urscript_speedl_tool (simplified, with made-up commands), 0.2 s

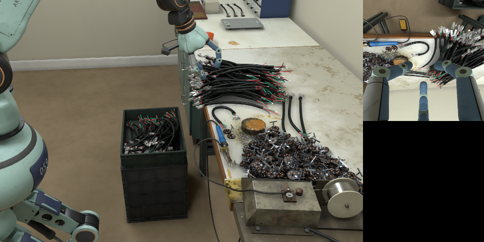R 73 479 1089, 40 91 12, 35 -27 90, 53, tips 0 -35 147, 30 17 146, -30 17 146. Camera 1411, -1 53 85, 100 1 0

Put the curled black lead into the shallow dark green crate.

speedl(in_tool([0.028, -0.023, 0.072, 0.00, 0.00, 0.00]), a=5)
rq_move(159)
set_thumb([0.000, 0.000, 0.000])
set_index([0.000, 0.000, 0.000])
set_middle([0.000, 0.000, 0.000])
